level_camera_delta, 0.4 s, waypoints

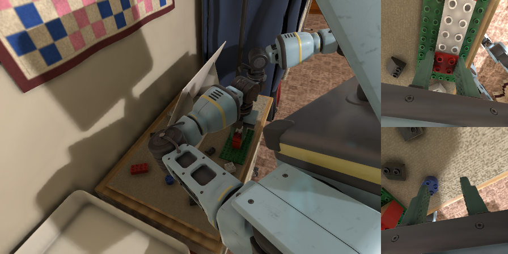R 239 591 769, 1 100 1, 71 -1 71, 46. L 144 589 558, -1 100 -1, 90 0 -43, 30. Base. Camera 668, -5 69 72, 100 7 0

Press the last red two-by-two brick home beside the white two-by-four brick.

R500500500500500500501 L500514500500499499470 B500500500
